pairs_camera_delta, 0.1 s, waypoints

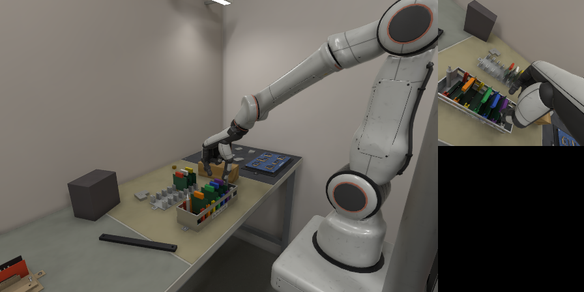R -8 104 883, 0 95 31, -82 -18 54, 26, tips 21 33 176, 21 101 178, 9 61 104, -14 57 91, -30 55 84. Base. Camera 494, -1 -95 -30

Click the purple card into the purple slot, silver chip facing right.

position x=-20 y=-4 z=+14 rotation rx=-0.4 ry=+0.6 rz=+0.2 grip=-1 thumb thumb_x=+0 thumb_y=+0 thumb_z=+0 index index_x=+0 index_y=+0 index_z=+0 middle middle_x=+0 middle_y=+0 middle_z=+1 ring ring_x=+0 ring_y=+0 ring_z=+2 little little_x=+0 little_y=+0 little_z=+0 | base forward=+0 left=+0 turn_left=+0.0
